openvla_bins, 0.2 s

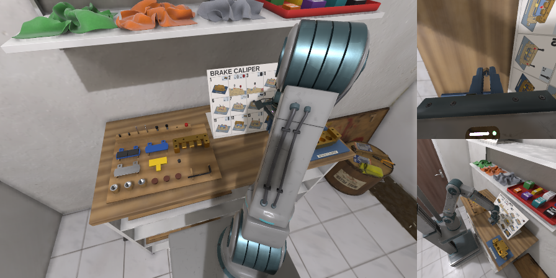R 266 -41 743, -1 66 75, -28 -72 64, 11. Base. Head -15 49. Camera 611, 0 -66 -75

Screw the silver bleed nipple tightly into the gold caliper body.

166 122 133 128 128 128 0 128 128 128 128 128
